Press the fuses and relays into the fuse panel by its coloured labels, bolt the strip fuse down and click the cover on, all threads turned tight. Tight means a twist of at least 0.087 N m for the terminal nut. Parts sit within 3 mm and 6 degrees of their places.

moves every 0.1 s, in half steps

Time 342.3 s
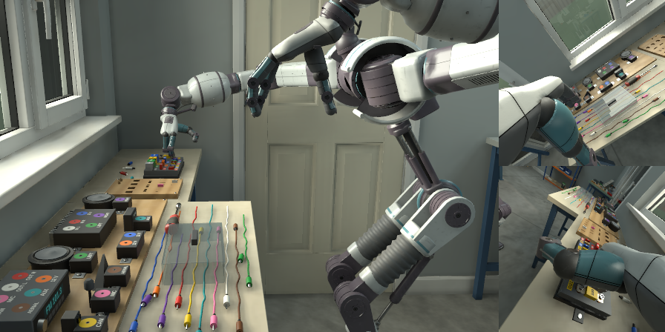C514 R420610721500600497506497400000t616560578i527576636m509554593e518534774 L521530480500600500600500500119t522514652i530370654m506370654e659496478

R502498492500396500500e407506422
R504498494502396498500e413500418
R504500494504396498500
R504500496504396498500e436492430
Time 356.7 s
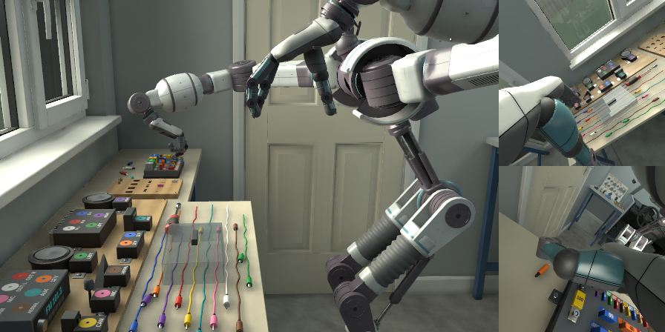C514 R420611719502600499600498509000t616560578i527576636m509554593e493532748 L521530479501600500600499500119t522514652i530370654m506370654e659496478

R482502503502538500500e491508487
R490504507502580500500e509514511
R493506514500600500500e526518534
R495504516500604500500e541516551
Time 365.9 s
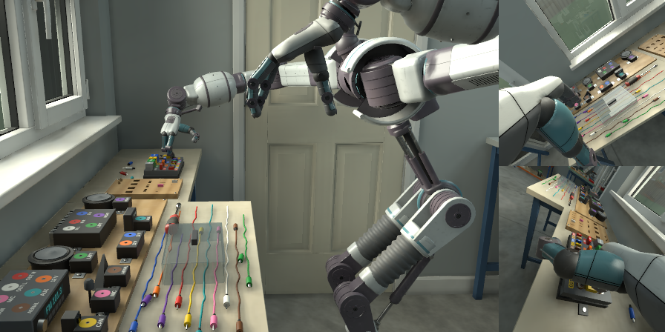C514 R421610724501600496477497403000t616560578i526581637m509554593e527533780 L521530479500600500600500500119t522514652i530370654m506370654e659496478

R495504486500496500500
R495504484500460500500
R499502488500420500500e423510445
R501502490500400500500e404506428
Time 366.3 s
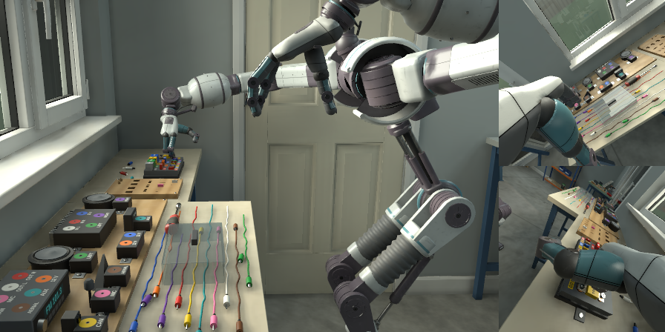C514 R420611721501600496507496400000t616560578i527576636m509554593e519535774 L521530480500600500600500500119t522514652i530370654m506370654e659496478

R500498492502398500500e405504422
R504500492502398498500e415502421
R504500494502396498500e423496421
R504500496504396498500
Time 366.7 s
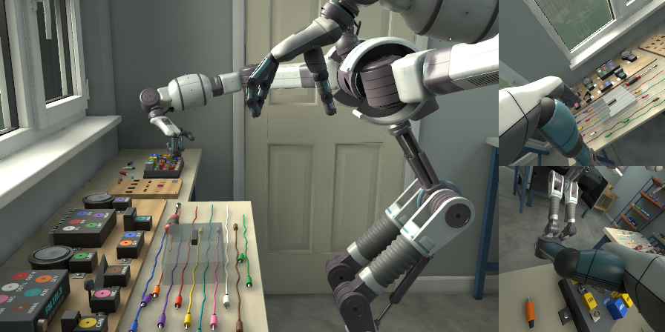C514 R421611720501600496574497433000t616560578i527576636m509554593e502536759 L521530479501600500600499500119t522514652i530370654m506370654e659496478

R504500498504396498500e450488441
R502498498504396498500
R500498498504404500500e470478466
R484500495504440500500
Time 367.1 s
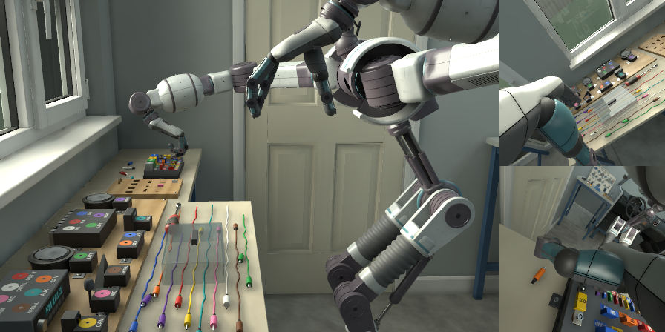C514 R421612720503600499600497501000t616560578i527576636m509554593e494533749 L521530479501600500600499500119t522514652i530370654m506370654e659496478

R470500496504486500500
R476504503502538500500
R485504511502580500500e507518508
R491506515502600500500e524516532
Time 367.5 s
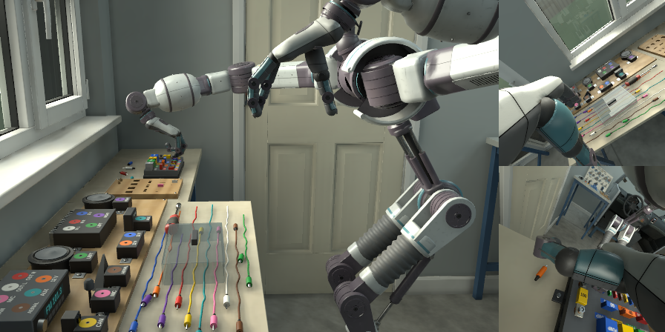C514 R418611721503600500598497481000t616560578i526584638m509554593e492534747 L521530479500600500600500500119t522514652i530370654m506370654e659496478

R493506516500606500500e539514551
R497506518500606502500e558512572
R501506520500604502500e575508585
R505506520498604502500e589504592
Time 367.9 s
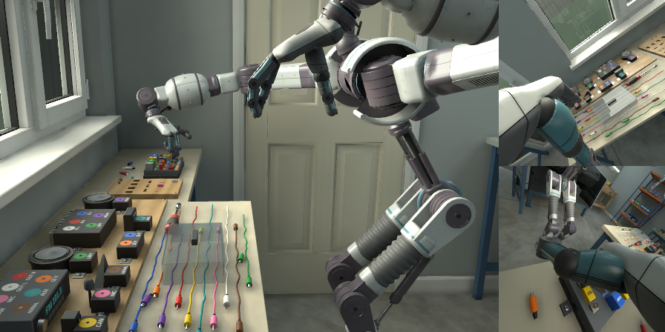C514 R418611722503600499558498418000t616560578i526583637m509554593e503536760 L521531479500600500600500501119t522514652i530370654m506370654e659496478

R509506523498606502500e600498594
R513506521498606502500e612492593
R515506515498598502500e609488581
R506504498496562502500
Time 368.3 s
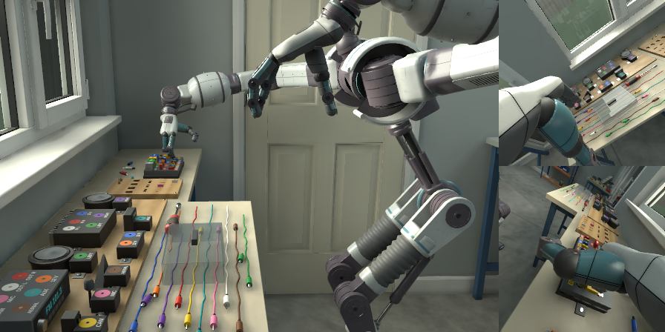C514 R420610724502600498486499401000t616560578i526583637m509554593e524534778 L522530479500600500600500500119t522514652i530370654m506370654e659496478

R497506484496516502500
R493506480498462502500
R497504486500420500500e429512448
R501502490500400500500e410508430
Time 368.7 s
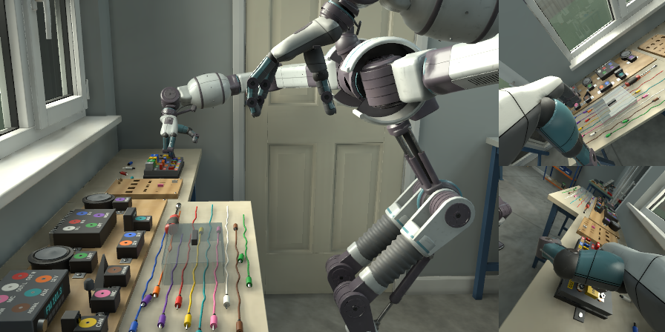C514 R420611721501600497506497400000t616560578i527576635m509554593e519536774 L521530480500600500600500500119t522514652i530370654m506370654e659496478

R504500492500396498500e409504422
R504500494500396498500e413502418
R504500494502398498500
R504500496502398498500e434492430
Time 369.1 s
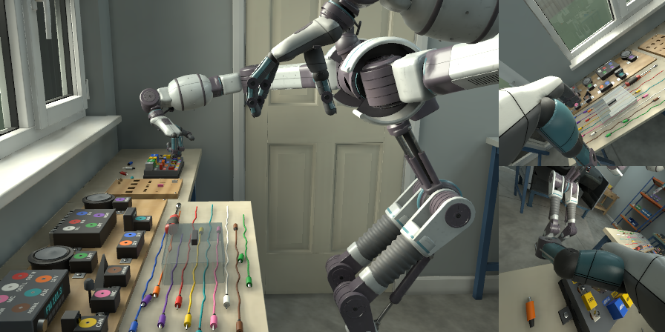C514 R421611720501600497574497433000t616560578i527576636m509554593e502537759 L521530479500600500600500500119t522514652i530370654m506370654e659496478

R504502498504396498500
R502500498504396500500e459482453
R498500498504404500500
R480500495504440498500
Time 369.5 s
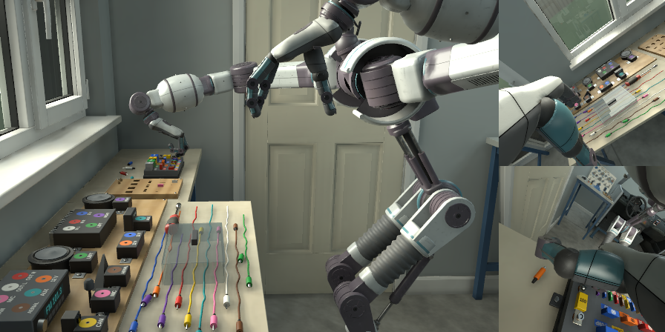C514 R421612720502600499600498501000t616560578i527576636m509554593e494534749 L521530479501600500600499500119t522514652i530370654m506370654e659496478

R460500494504484498500
R464502502502538500500e478508469
R479506511502582502500e502514504
R489508517502602502500e528518536
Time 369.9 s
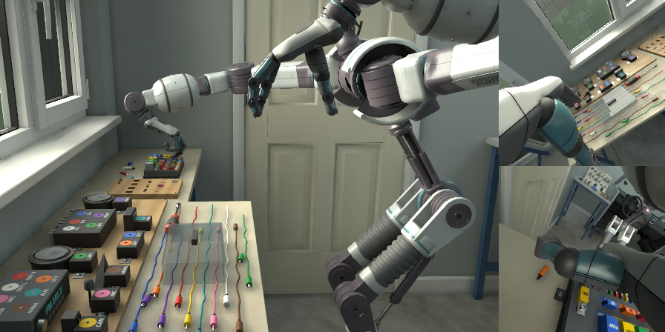C514 R417611721504600500598496481000t616560578i526589639m509554593e491535745 L521530479500600500600500500119t522514652i530370654m506370654e659496478

R493508518500604502500e541516555
R495506518500606502500e558512572
R495506516500606502500e577506585
R495506514500608502500e589502592
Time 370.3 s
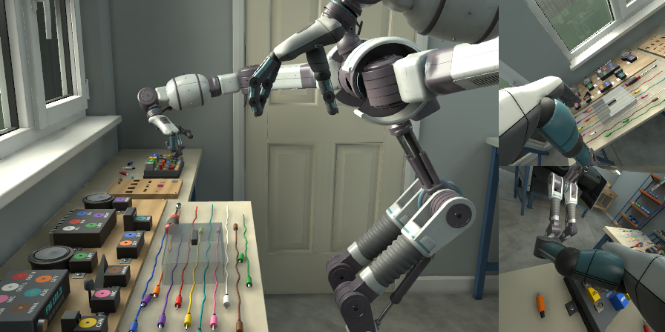C514 R419611725503600499559497419000t616560578i528591640m509554593e503537760 L522530479500600500600500500119t522514652i530370654m506370654e659496478

R495506514500608502500e602496593
R495506514500610504500e613490591
R493506512498604504500e609486579
R487506511496568504500
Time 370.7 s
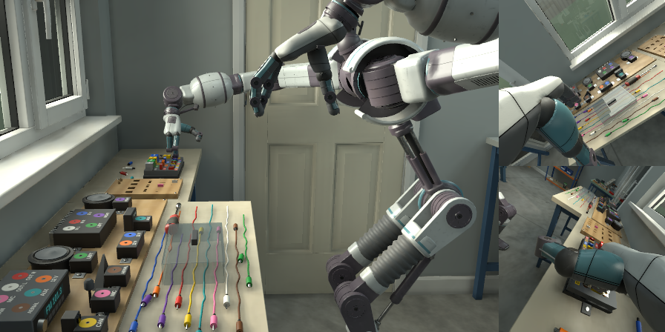C514 R424611726502600498490498401000t616561579i530587639m509554593e525535779 L523530479500600500600500501119t522514652i530370654m506370654e659496478

R477504515498532504500
hold
hold
R468502494
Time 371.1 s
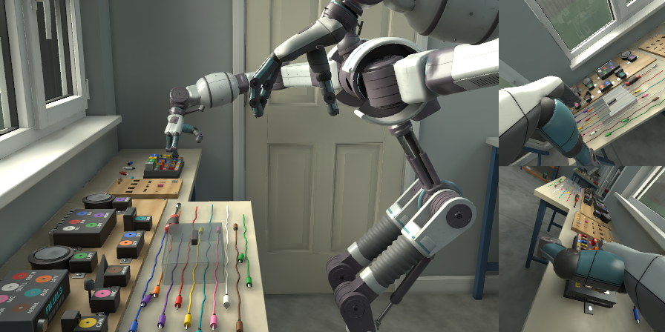C514 R424611725501600497481497402000t616560578i530585639m509554593e529535781 L522530479500600500600500501119t522514652i530370654m506370654e659496478

R465498476
R469488478
R475476490
R484480495
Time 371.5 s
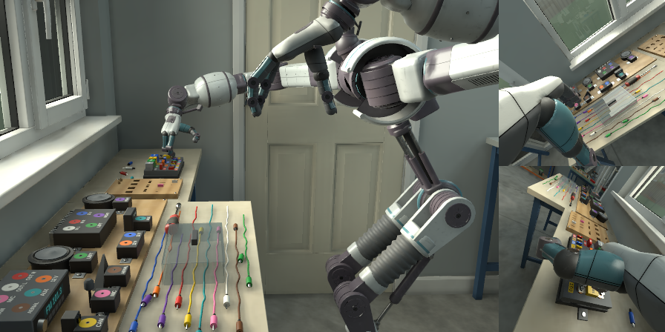C514 R420609721500600497477497403000t616560578i527576636m509554593e527534780 L521530480500600500600500500119t522514652i530370654m506370654e659496478

R500494498
R504496500
hold
hold
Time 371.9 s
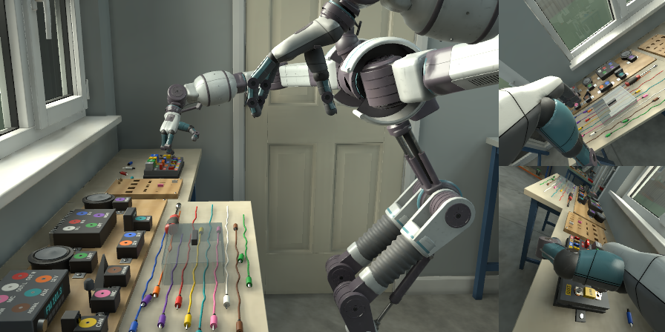C514 R421608721500600497476497403000t616560578i527576636m509554593e527534780 L521530479500600500600500501119t522514652i530370654m506370654e659496478

hold
R498504498500462500500e461504476
R498506496500426500500
R496510494500412498500e412512434
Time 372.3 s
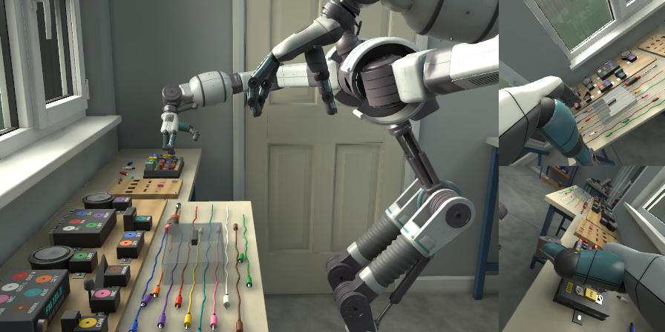C514 R420608721500600497502497400000t616560578i527576636m509554593e520535776 L521530480500600500600500501119t522514652i530370654m506370654e659496478

R498512494500410498500e416508431
R500508494500410498500e418506427
R504506494502410498500e428502429
R504504494504410498500
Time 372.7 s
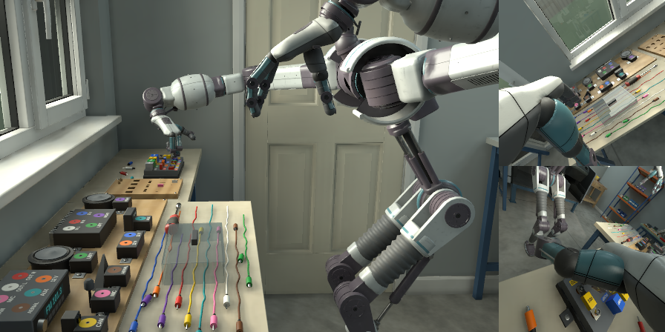C514 R421611720502600496563496423000t616560578i527576636m509554593e504537762 L521530480501600500600499500119t522514652i530370654m506370654e659496478

R502504496504416498500
R492502500502448498500e463494456
R486502505
R481502511502506500500
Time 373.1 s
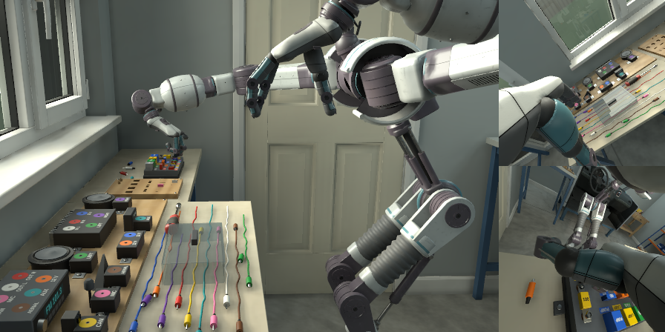C514 R419611720503600498588496453000t616560578i527576636m509554593e496536752 L521530479501600500600499500119t522514652i530370654m506370654e659496478

R479502513502522500500
R483504517502544500500
R487506519502564500500e530504536
R495506522502576500500e549500557
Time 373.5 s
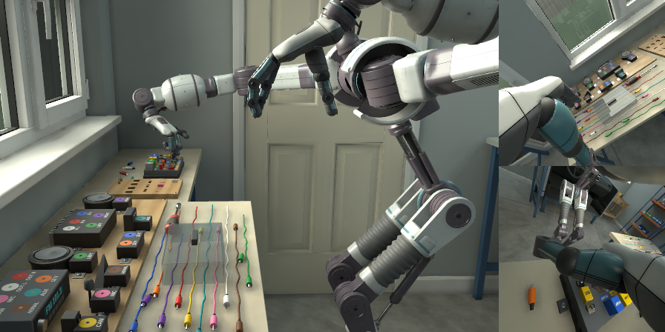C514 R417610722503600498571497429000t616560578i525584638m509554593e499537755 L521531479500600500600500500119t522514652i530370654m506370654e659496478

R499506522500574502500e560498566
R499506518498548502500e543502545
hold
hold
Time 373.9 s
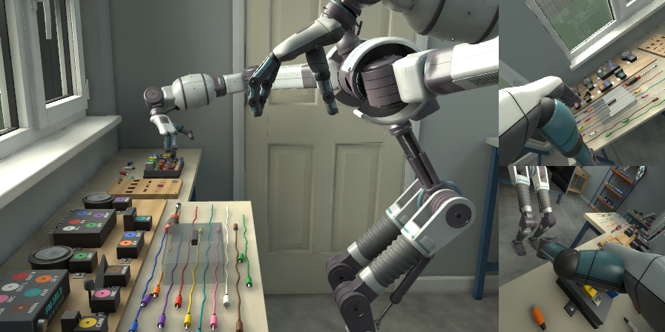C514 R417610723502600497542497409000t616560578i525585639m509554593e506537764 L522530479500600500600500501119t522514652i530370654m506370654e659496478

R496506508500502500500
hold
hold
R512504493
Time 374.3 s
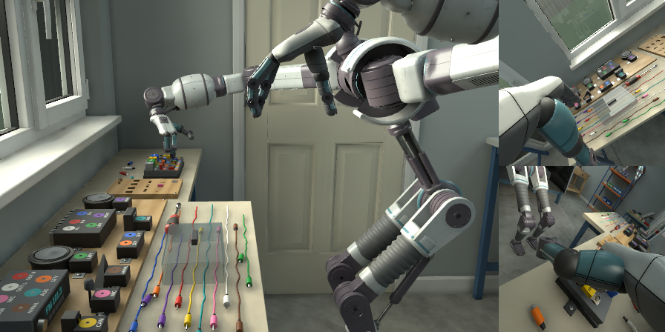C514 R417610723502600497541496409000t616560578i525585638m509554593e507537764 L521530479500600500600500500119t522514652i530370654m506370654e659496478

R523500479
R521492483
R510482493
R504484496
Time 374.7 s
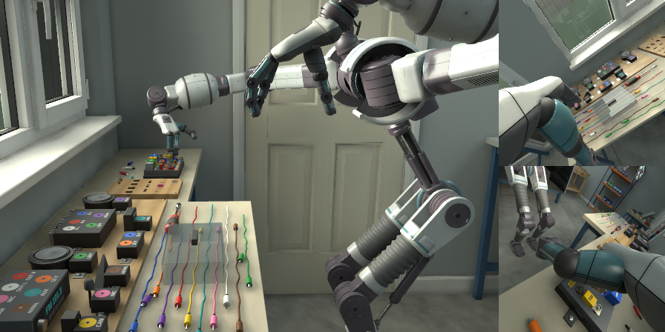C514 R420609721502600498541497409000t616560578i527576636m509554593e510537767 L521530480500600500600500500119t522514652i530370654m506370654e659496478

hold
hold
hold
R500508498500482500500
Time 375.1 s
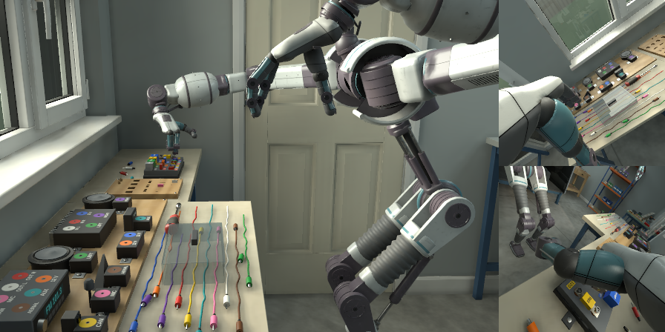C514 R420608720502600497541497409000t616560578i527576636m509554593e510536767 L521530479500600500600500500119t522514652i530370654m506370654e659496478

R498514498500466502500
R496516496500466500500e472502470
R496512500500474500500
R494506508502486500500
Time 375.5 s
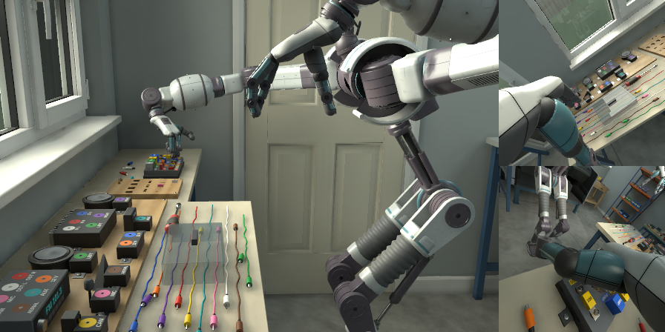C514 R420611720502600497560497420000t616560578i527576636m509554593e504537762 L521530479501600500600499500119t522514652i530370654m506370654e659496478

R491502511
R489500513
R487500513500504500500
R487502515500508500500
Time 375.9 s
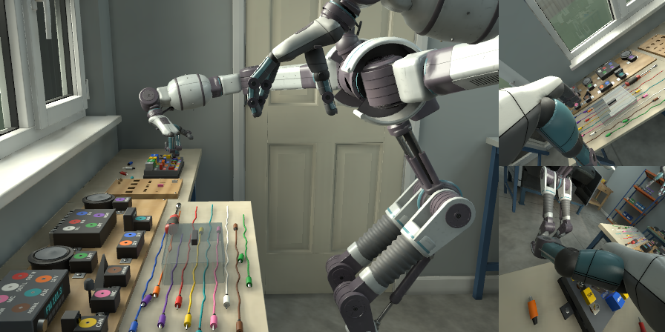C514 R418610722502600498561497421000t616560578i526581637m509554593e503538760 L521530479500600500600500500119t522514652i530370654m506370654e659496478

R489506515500510500500
R493506516500516500500
R497508514502522500500
R499508514502526500500
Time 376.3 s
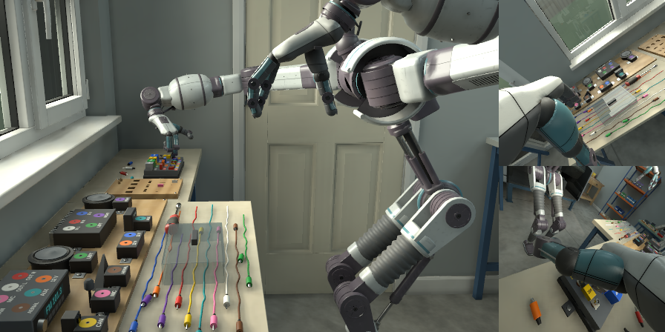C514 R417610723502600498552497415000t616560578i525585638m509554593e505538762 L521530479500600500600500500119t522514652i530370654m506370654e659496478

R501508514500526500500e523496523
R499508512500516500500
R497508512500506500500
R497508510
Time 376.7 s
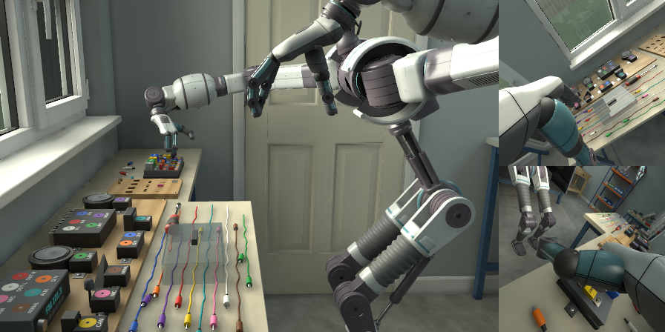C514 R418610724502600497542497409000t616560578i525586639m509554593e507537764 L521530479500600500600500501119t522514652i530370654m506370654e659496478

hold
R500506508
R508506493
R515502479
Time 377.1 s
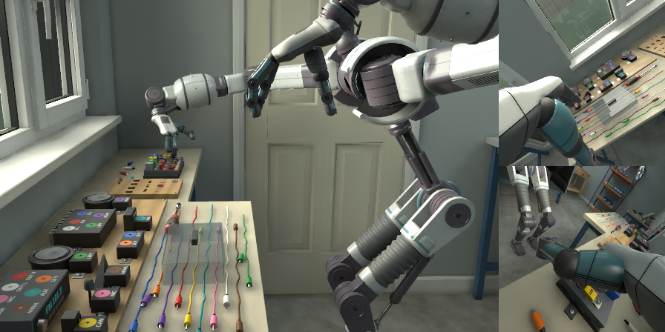C514 R419610722502600497541497409000t616560578i526580637m509554593e508537765 L521530479500600500600500500119t522514652i530370654m506370654e659496478

R515492481
R509482491
R502486496
hold
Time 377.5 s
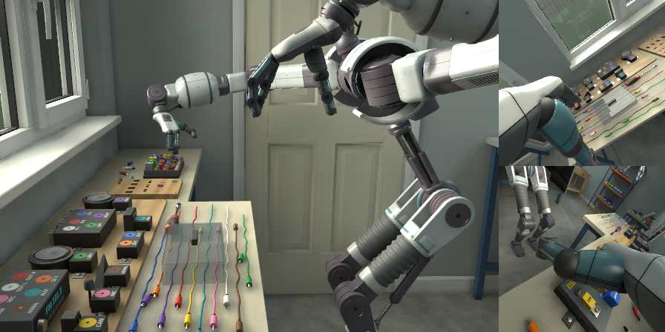C514 R421608720502600498541497409000t616560578i527576636m509554593e510536767 L521530479500600500600500500119t522514652i530370654m506370654e659496478

R500500498
hold
R500500500500496500500
R500508498500476500500
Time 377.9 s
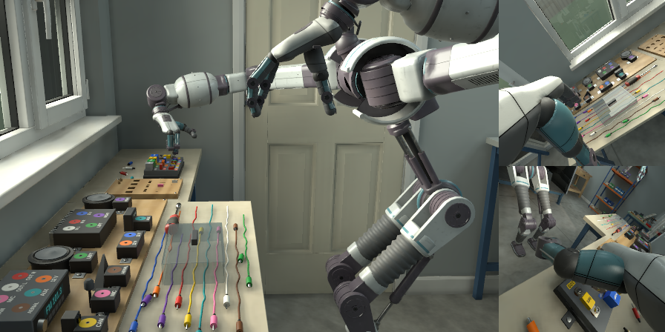C514 R420608720502600498544497410000t616560578i527576636m509554593e510536767 L521530480500600500600500500119t522514652i530370654m506370654e659496478

R498514496500454500500e460502461
R496516496500452500500e458500459
R496510500502464500500
R494504508504480502500
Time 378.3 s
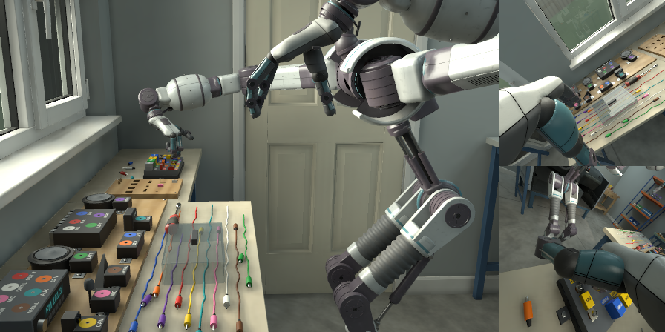C514 R420611720502600498569497427000t616560578i527576636m509554593e503537760 L521531479501600500600499500119t522514652i530370654m506370654e659496478

R489500513506492506500
R487498513507498508500
R487500515509502509500
R485502517509504509500
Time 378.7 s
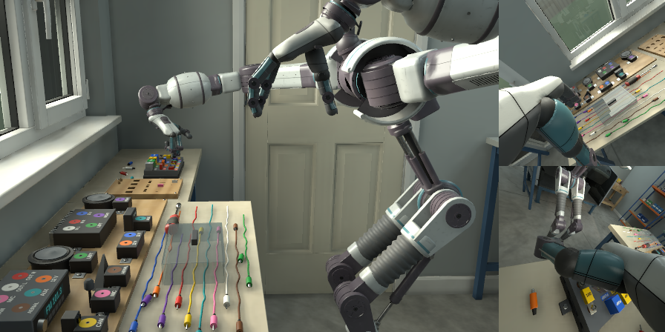C514 R418610722496600503570505428000t616560578i526584638m509554593e502536759 L522530479500600500600500500119t522514652i530370654m506370654e659496478

R485502517507506508500
R489504517504512506500
R491506515502520502500
R493508516502524500500
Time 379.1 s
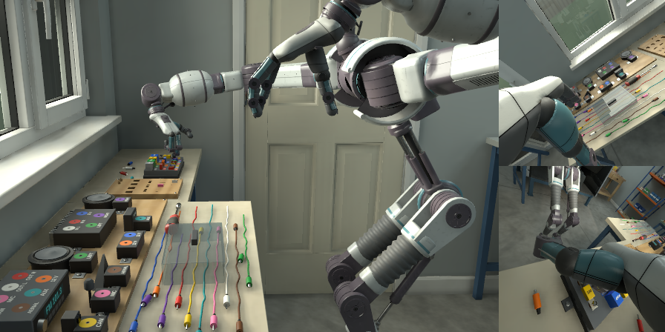C514 R417609724494600507562509422000t616560578i525589639m509554593e504535762 L522530479500600500600500500119t522514652i530370654m506370654e659496478

R495508514500526502500
R495508514500526502500e521496519
R495508514500524500500e517494515
R495508514
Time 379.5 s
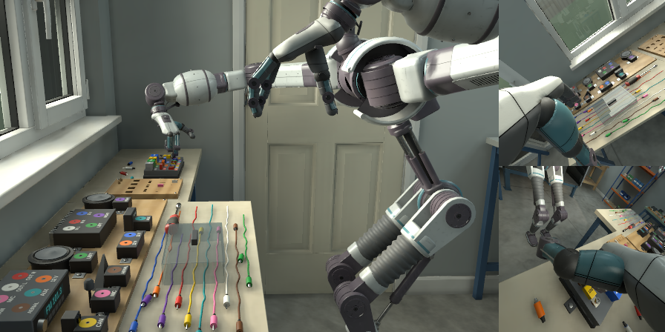C514 R418609724496600507549508413000t616560578i525589639m509554593e508534765 L522530479500600500600500500119t522514652i530370654m506370654e659496478

R493510512502506502500
hold
hold
R500510502494502496500
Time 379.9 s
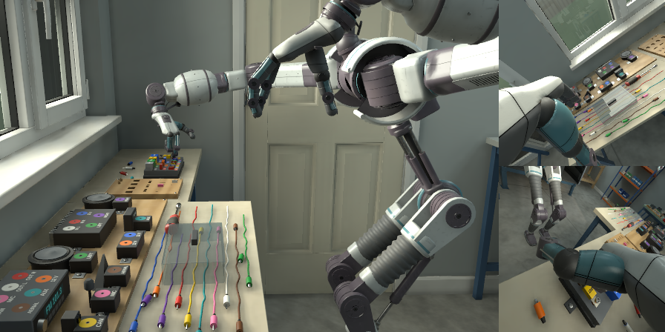C514 R418609724495600507548508413000t616560578i525588639m509554593e508534766 L522530479500600500600500500119t522514652i530370654m506370654e659496478

R504512492487502491500
R507510484487506491500
R511504483488508493500
R511492489492510496500
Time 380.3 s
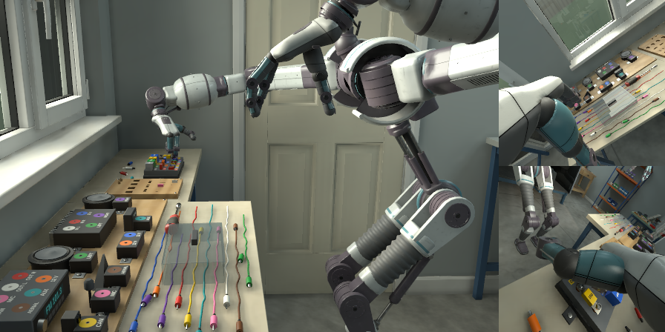C514 R420610721501600498544497410000t616560578i527576636m509554593e509537766 L521530480501600500600499500119t522514652i530370654m506370654e659496478

R508482495498510498500
R504484498
hold
hold
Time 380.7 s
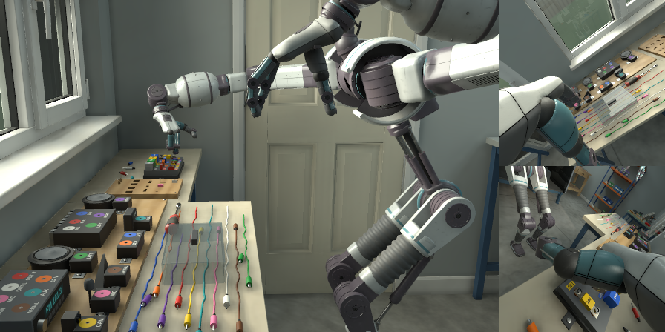C514 R421608720502600498541497409000t616560578i527576636m509554593e510537767 L521530479500600500600500500119t522514652i530370654m506370654e659496478

hold
R494492502498516500500
R488486501500534500500e523490519
R484488505500556500500e538488532
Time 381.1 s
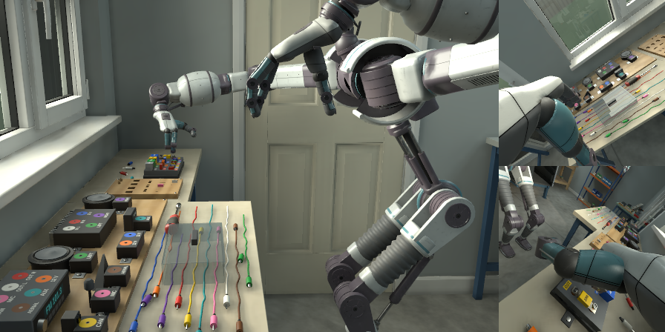C514 R419606720502600498525497403000t616560578i527576636m509554593e512536769 L521530479500600500600500500119t522514652i530370654m506370654e659496478

R480494505500574500500e550490541
R476498505500584502500e559490546
R476500503500586502500e559488544
R478498501498584504500e556484540
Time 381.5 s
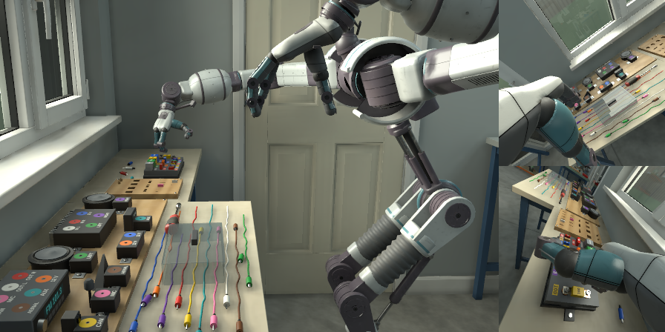C514 R414606721501600498464498407000t616560578i527576636m509554593e522533777 L521530480500600500600500500119t522514652i530370654m506370654e659496478

R478498501498580504500e550480533
R480500499498572504500e533472522
R484506497500566502500e519468513
R486510497500550504500e513476509
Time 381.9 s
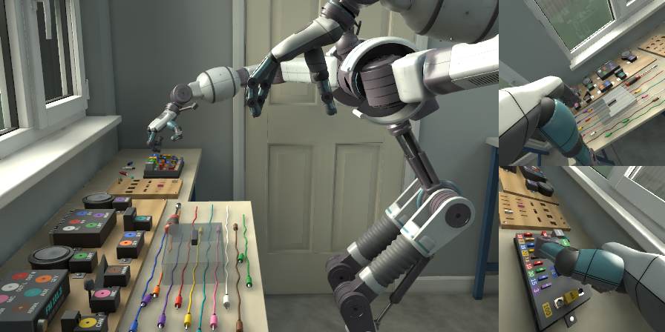C514 R409606720500600497423498437000t616560578i527576636m509554593e529527782 L521530479500600500600500500119t522514652i530370654m506370654e659496478

R492522500500526504500e508494504
R498524500500508502500
R500514500
hold
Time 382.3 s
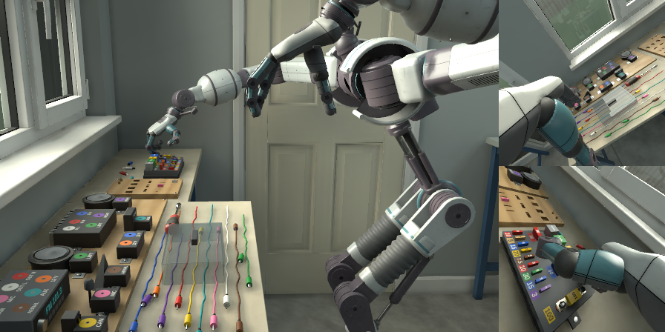C514 R409610720498600497418497442000t616561579i527576636m509554593e529527782 L521530480500600500600500500119t522514652i530370654m506370654e659496478

hold
hold
R511500509
R519502515500504500500
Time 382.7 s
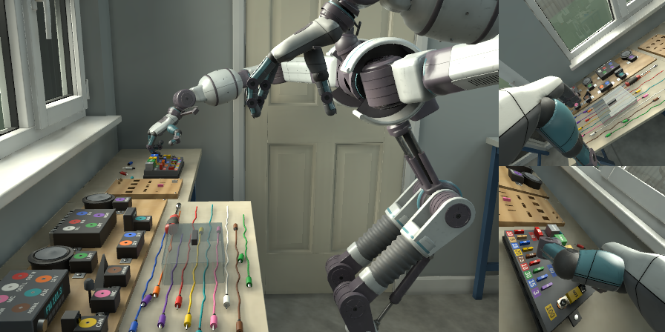C514 R410610721498600497418497442000t616560578i526578636m509554593e531527783 L521530479501600500600499500119t522514652i530370654m506370654e659496478

R517502511500522500500
R512504505500540500500
R510504501500548500500
R508504498500550498500
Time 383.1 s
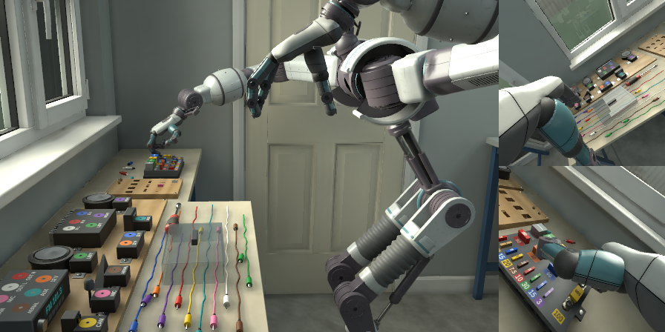C514 R412610722498600497405497468000t616560578i526582638m509554593e534525785 L521530479500600500600500501119t522514652i530370654m506370654e659496478

R508504497502552498500
R506506496502558500500
R506506496502562500500
R506504494502564500500
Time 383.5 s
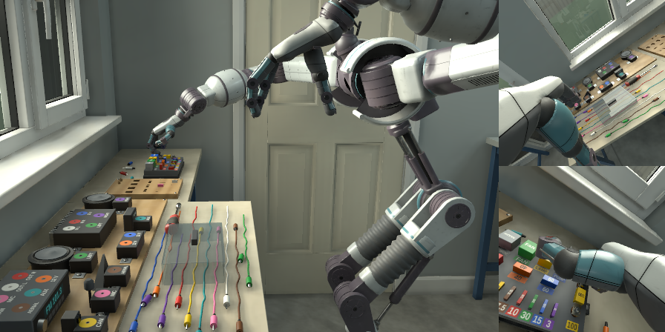C514 R412610721498600498401498511000t616560578i526581637m509554593e532526784 L521530479501600500600499500119t522514652i530370654m506370654e659496478

R506504492502576500500e457504475
R505506488502590500500e434500460
R501506486502600498500e417506445
R499504484502606498500e402512428
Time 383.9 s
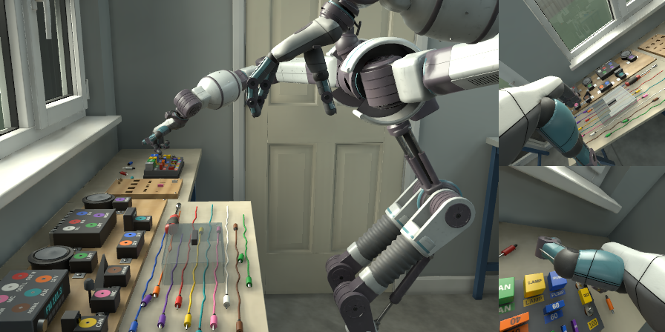C514 R412610719497600499429499571000t616560578i526580637m509554593e520527776 L521530480500600500600500500119t522514652i530370654m506370654e659496478

R497504482504612498500e395516413
R495504482504612496500e398522405
R495504484504582496500e428520427
R499504488504538496500e462510460
